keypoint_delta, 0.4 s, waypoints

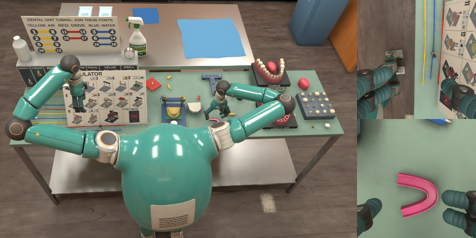R 282 1339 1007, 0 100 -1, 97 1 22, 64, tips 0 -47 145, 12 33 134, -12 35 137. L -361 1078 857, 0 100 0, -4 0 100, 53, tips 0 36 145, 12 -34 147, -12 -35 147. Base. Camera 1387, 5 81 59, 100 -6 0

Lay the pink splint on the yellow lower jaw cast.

R524509497526501506474501495t500517485i500489497m500487494 L500500499500500502501501502t500500500i500500500m500500500 B500500500
